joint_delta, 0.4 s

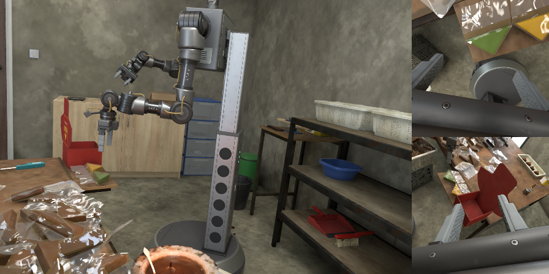R joints 53 30 -50 84 -63 16 0, 556 -57 435, -2 90 -43, 77 29 57, 54. L joints -3 1 21 105 10 -100 -17, 368 402 171, 4 1 -100, 25 -97 0, 110. Torso joints 890. Base. Camera -340 1632 522, 21 -96 -19, -97 -23 10

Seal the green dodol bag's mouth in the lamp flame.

R497499501496499500495500 L500499499495501507499500 T456 B500500500
